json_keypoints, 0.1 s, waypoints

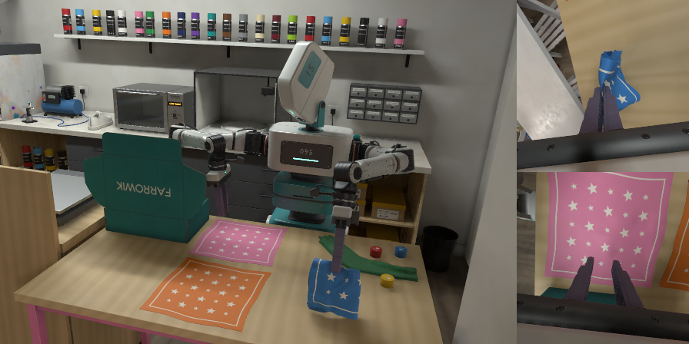R 354 -264 112, 0 13 -99, 100 1 0, 34. L 694 184 156, 37 1 -93, -93 0 -37, 4. Base. Camera 1704 224 747, -92 -24 -32, -27 96 4
{"right": {"points": [354.6, -278.6, 230.6, 327.5, -263.8, 111.6, 381.4, -263.5, 111.5]}, "left": {"points": [649.5, 183.2, 267.6, 683.2, 183.7, 151.8, 705.2, 183.8, 160.6]}, "base": [0.0, 0.0, 0.000]}

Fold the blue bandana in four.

{"right": {"points": [354.4, -278.0, 230.6, 327.2, -263.2, 111.6, 381.1, -262.9, 111.6]}, "left": {"points": [625.1, 183.3, 243.9, 667.4, 184.1, 130.8, 690.5, 184.1, 142.4]}, "base": [-0.3, -0.1, 0.000]}
